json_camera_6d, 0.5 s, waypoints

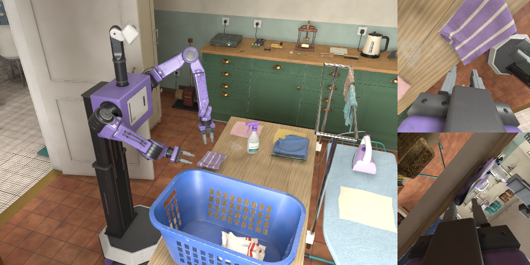R -44 164 2022, 96 30 -1, 28 -90 32, 38. L 61 53 2083, 12 87 48, -95 24 -20, 35. Base. Camera 2032, -1 -85 -53
{"right": {"position": [-0.044, 0.164, 2.022], "rotation": [-0.089, 0.311, 0.946, 0.282, -0.903, 0.323], "gripper": 0.038}, "left": {"position": [0.061, 0.053, 2.083], "rotation": [0.284, 0.435, -0.854, -0.952, 0.235, -0.197], "gripper": 0.035}, "base": [0.000, 0.000, 0.000]}

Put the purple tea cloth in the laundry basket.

{"right": {"position": [-0.047, 0.169, 2.021], "rotation": [-0.015, 0.146, 0.989, 0.322, -0.936, 0.143], "gripper": 0.041}, "left": {"position": [0.032, 0.063, 2.098], "rotation": [0.058, 0.406, -0.912, -0.942, 0.324, 0.084], "gripper": 0.039}, "base": [0.000, 0.000, 0.000]}
